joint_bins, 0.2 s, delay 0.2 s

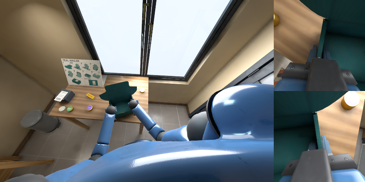R joints -20 -1 92 -19 -67 22, 518 -123 25, 50 -14 -86, 0 -99 16, 21. L joints -22 1 90 -19 -68 23, 517 109 23, 48 13 -87, -1 -99 -15, 22. Torso joints 686. Base. Camera 96 -22 861, 55 -17 -82, -30 -95 0

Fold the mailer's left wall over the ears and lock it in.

128 128 128 128 128 128 55 128 128 128 128 128 128 53 128 128 128 128
